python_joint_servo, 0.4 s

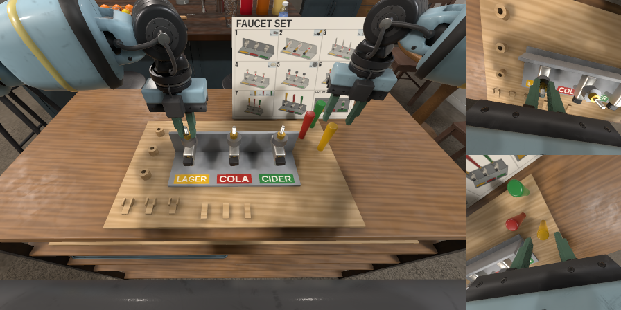R joints 127 44 -94 90 -82 94 -120, 551 -264 134, 0 0 -100, -26 -97 0, 44. L joints 126 28 -91 97 -80 92 -111, 501 106 134, 0 0 -100, 0 -100 0, 16. Torso joints 415. Base. Head 0 51. Camera 185 0 436, 63 0 -78, 0 -100 0
right.servo_j([2.223, 0.772, -1.646, 1.570, -1.426, 1.635, -2.086])
right.gripper.move(0.044)
left.servo_j([2.206, 0.492, -1.595, 1.696, -1.402, 1.610, -1.936])
left.gripper.move(0.016)
torso.move(0.415)
base.move(0.000, 0.000, 0.000)
head.move(-0.001, 0.891)

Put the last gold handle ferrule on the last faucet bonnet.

right.servo_j([2.189, 0.778, -1.655, 1.583, -1.451, 1.601, -2.081])
left.servo_j([2.224, 0.491, -1.600, 1.693, -1.387, 1.611, -1.939])
left.gripper.move(0.029)
